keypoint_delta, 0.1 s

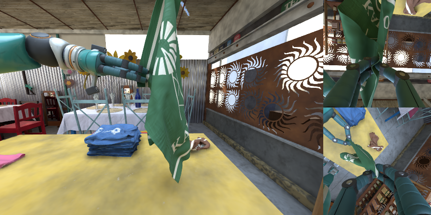R 33 -229 274, 28 88 39, 54 -48 69, 0, tips 0 -8 145, 12 4 147, -12 4 147. L -52 -35 298, 97 24 6, -6 0 100, 0, tips 0 2 144, 12 -3 147, -12 -2 146. Base. Head 0 10. Camera 1099, 0 17 98, 100 0 0

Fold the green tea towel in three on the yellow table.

R502499501497502498498502498t500526485i500478488m500479488 L500498500500502504500502496t500477485i500520488m500520489 B500500500
